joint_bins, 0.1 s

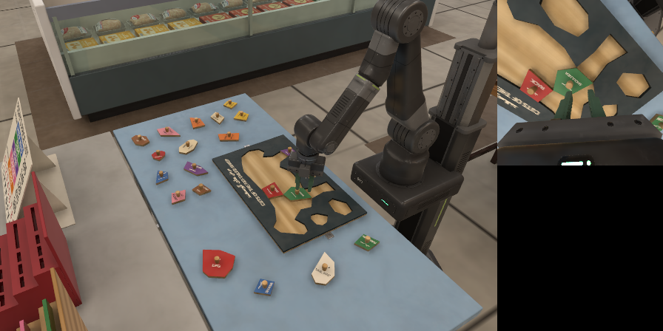R joints 1 31 111 -1 38 -47, 424 -73 65, 0 -1 -100, -72 69 -1, 28. Torso joints 430. Base. Camera 1024 684 945, -36 -68 -64, -88 47 -1

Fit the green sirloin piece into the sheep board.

116 125 132 128 127 140 66 128 128 128 128
